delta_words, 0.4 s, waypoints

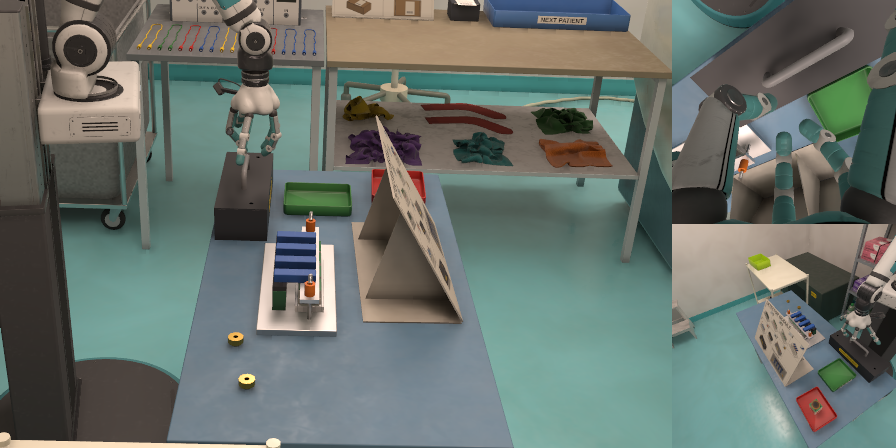R -147 807 1959, 0 100 -1, 99 0 11, 33, tips 0 -24 147, 113 -36 129, 14 20 146, -14 20 147, -112 -36 129. Base. Camera 1802, 2 45 89, 100 -4 0

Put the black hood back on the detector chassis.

R left 29 down 18 away 41 cw 5t500501500i499500501m501500500r501500500l500500501 B500500500
